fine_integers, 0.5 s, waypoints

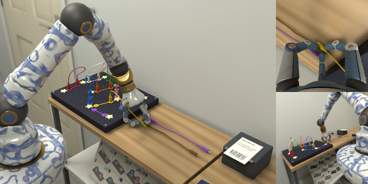R 521 -102 12, 13 -38 -92, 12 92 -36, 22, tips 0 -20 133, 15 9 133, -17 10 132. Base. Camera -247 -901 788, 59 64 -50, 72 -69 -2
52150,-10244,1196,1422,29340,-5651,2214,0,-2014,13264,1549,878,13301,-1675,951,13238,0,0,0

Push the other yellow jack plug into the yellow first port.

52294,-10186,431,1441,29322,-5668,1209,0,-1784,13271,1132,657,13288,-943,579,13266,8,15,3
